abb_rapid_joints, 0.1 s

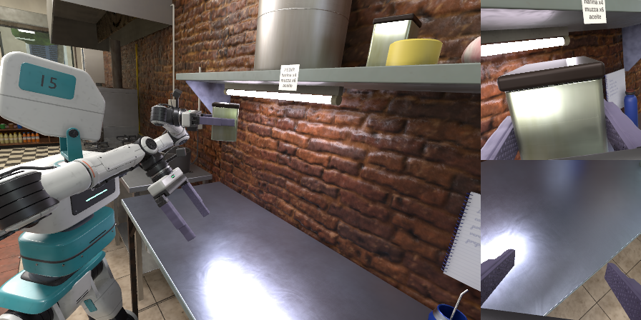R joints 120 26 -91 107 -99 88 -99, 521 -68 1147, 63 -1 -78, 0 -100 1, 128. L joints 121 41 -74 115 38 -93 -110, 556 194 1419, 99 15 0, 15 -99 0, 84. Torso joints 348. Camera 714 -695 1522, -13 96 -26, 99 15 7
T_ROB_R: MoveAbsJ [120.4,26.0,-90.9,106.6,-98.6,88.2,-99.3], vmax, fine, tool0;
T_ROB_R: g_MoveTo 127.7;
T_ROB_L: MoveAbsJ [120.8,40.7,-73.7,114.7,37.8,-93.4,-110.4], vmax, fine, tool0;
T_ROB_L: g_MoveTo 83.6;
Set_torso [348.4];

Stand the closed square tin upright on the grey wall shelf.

T_ROB_R: MoveAbsJ [120.4,26.1,-90.8,106.7,-98.6,88.2,-99.2], vmax, fine, tool0;
T_ROB_L: MoveAbsJ [126.1,42.0,-70.0,110.8,43.3,-95.0,-116.7], vmax, fine, tool0;
T_ROB_L: g_MoveTo 73.4;
